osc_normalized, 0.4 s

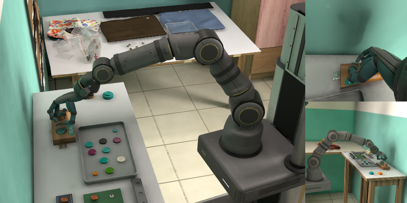R 640 -129 53, 32 35 -88, 74 -68 0, 15, tips 15 19 91, 14 57 92, 5 38 56. Base. Camera 758 931 847, -30 -76 -57, -93 37 0

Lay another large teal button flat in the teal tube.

[-0.329, 0.362, -0.038, 0.003, 0.011, -0.172, 0.45, -0.006, -0.011, 0.000, -0.006, 0.023, 0.000, 0.000, -0.008, 0.026, 0.000, 0.000, 0.000]
